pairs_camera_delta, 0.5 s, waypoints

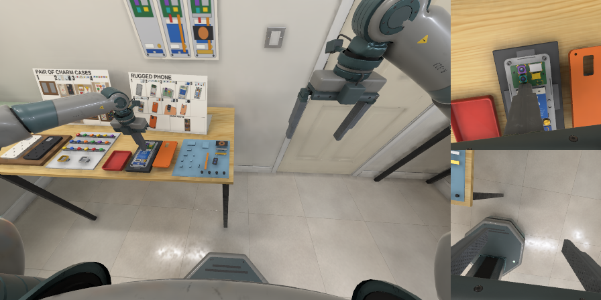R 255 -46 432, 0 66 75, 100 4 -3, 128. L -400 -13 736, -1 66 75, 100 4 -2, 0. Base. Camera 1382, 0 -66 -75

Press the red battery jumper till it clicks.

R: position x=+0 y=+0 z=+1 rotation rx=+0.0 ry=+0.2 rz=-0.2 | L: position x=+2 y=-6 z=-6 rotation rx=-0.2 ry=+0.2 rz=-0.9 grip=+1 | base forward=+0 left=+0 turn_left=+0.0
